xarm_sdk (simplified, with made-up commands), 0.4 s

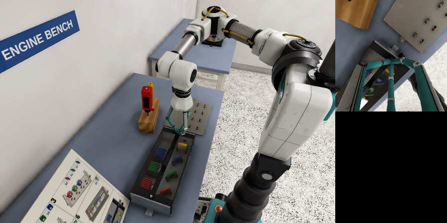R 361 -32 80, 0 0 -100, -97 -26 0, 2, tips 0 -6 199, 6 3 199, -7 4 200. Base. Camera 148 557 741, 32 -68 -66, -90 -43 2
arm.set_servo_cartesian([360.7, -32.5, 80.5, 179.8, -0.2, -75.1])
arm.set_gripper_position(9)
arm.move_thumb(0.0, -6.4, 198.8)
arm.move_index(6.3, 3.5, 198.9)
arm.move_middle(-7.2, 4.1, 199.6)
base.move(0.0, 0.0, 0.0)

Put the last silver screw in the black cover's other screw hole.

arm.set_servo_cartesian([361.1, -32.9, 91.9, 176.2, -2.7, -60.7])
arm.set_gripper_position(0)
arm.move_thumb(0.0, -0.3, 196.3)
arm.move_index(-1.6, -0.8, 195.3)
arm.move_middle(1.9, -1.0, 196.3)
base.move(0.0, -0.1, 0.0)
